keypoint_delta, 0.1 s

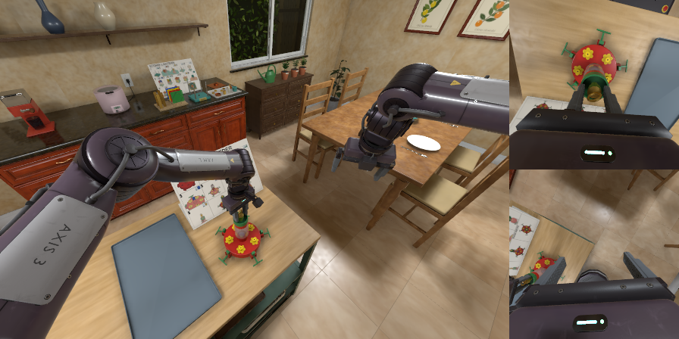R 304 391 430, 10 96 28, 95 0 -33, 110. L -54 611 429, 0 100 0, -73 0 -69, 35. Base. Camera 804, 0 66 75, 100 0 0

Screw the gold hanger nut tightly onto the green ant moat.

R500500500 L500500500519500487482500513 B500500500
